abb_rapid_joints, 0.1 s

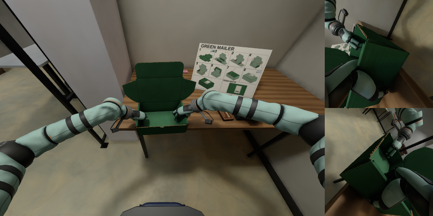R joints 77 58 -71 97 103 -46 -27, 560 -103 811, 27 0 -96, 10 99 3, 23, tips 12 22 104, 18 54 105, 4 60 104. L joints 59 54 -50 105 80 -59 -17, 556 117 797, 42 8 -90, -13 99 3, 6, tips 11 -25 103, 17 -42 105, 3 -45 104. Torso joints 166. Base. Head 0 34. Camera 195 0 1279, 68 0 -73, 0 -100 0
T_ROB_R: MoveAbsJ [77.5,58.2,-71.4,97.5,103.1,-46.0,-26.8], vmax, fine, tool0;
T_ROB_R: g_MoveTo 22.7;
T_ROB_R: Set_thumb [12.4,21.5,103.6];
T_ROB_R: Set_index [17.8,54.0,104.8];
T_ROB_R: Set_middle [3.5,59.7,103.6];
T_ROB_L: MoveAbsJ [58.6,53.5,-50.0,105.0,79.8,-59.5,-17.2], vmax, fine, tool0;
T_ROB_L: g_MoveTo 5.9;
T_ROB_L: Set_thumb [11.0,-24.9,103.2];
T_ROB_L: Set_index [17.0,-42.1,105.3];
T_ROB_L: Set_middle [3.3,-44.5,103.9];
Set_torso [165.5];
Set_base [0.0,0.0,0.0];
Set_head [-0.1,34.1];

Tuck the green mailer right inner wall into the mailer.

T_ROB_R: MoveAbsJ [76.8,58.6,-72.0,99.0,96.4,-43.8,-25.4], vmax, fine, tool0;
T_ROB_R: g_MoveTo 7.2;
T_ROB_R: Set_thumb [15.1,41.3,97.5];
T_ROB_R: Set_index [17.5,37.8,99.9];
T_ROB_R: Set_middle [3.5,58.8,103.5];
T_ROB_L: MoveAbsJ [58.0,53.1,-50.1,104.3,78.8,-58.6,-18.1], vmax, fine, tool0;
T_ROB_L: g_MoveTo 0.2;
T_ROB_L: Set_thumb [13.4,-32.8,101.3];
T_ROB_L: Set_index [16.6,-35.0,102.4];
T_ROB_L: Set_middle [3.4,-44.0,102.9];
Set_torso [164.5];
Set_base [0.0,-0.1,0.0];
